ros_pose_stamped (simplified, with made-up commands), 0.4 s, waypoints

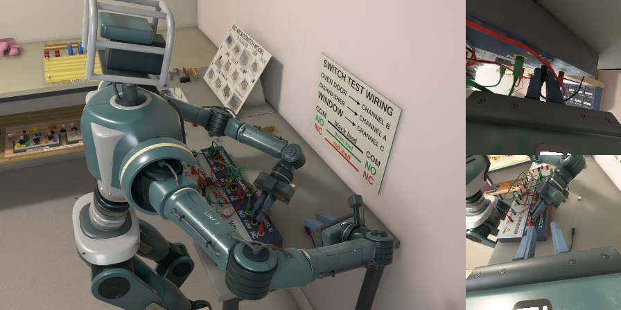R 404 -328 991, -16 92 -37, 98 17 0, 27. L 327 -157 882, -71 -40 -58, 49 -87 -1, 11. Base. Camera -98 -1016 1750, 31 76 -57, 93 -35 3
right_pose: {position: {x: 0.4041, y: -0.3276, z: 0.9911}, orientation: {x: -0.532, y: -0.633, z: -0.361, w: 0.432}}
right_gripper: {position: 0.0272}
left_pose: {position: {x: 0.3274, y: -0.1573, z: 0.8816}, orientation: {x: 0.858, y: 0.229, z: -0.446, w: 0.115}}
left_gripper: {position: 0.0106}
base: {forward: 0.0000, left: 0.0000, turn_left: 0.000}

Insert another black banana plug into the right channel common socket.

right_pose: {position: {x: 0.4047, y: -0.3281, z: 0.9904}, orientation: {x: -0.532, y: -0.633, z: -0.361, w: 0.432}}
left_pose: {position: {x: 0.3277, y: -0.1571, z: 0.8835}, orientation: {x: 0.858, y: 0.228, z: -0.446, w: 0.115}}
left_gripper: {position: 0.0274}
base: {forward: -0.0003, left: 0.0002, turn_left: 0.000}
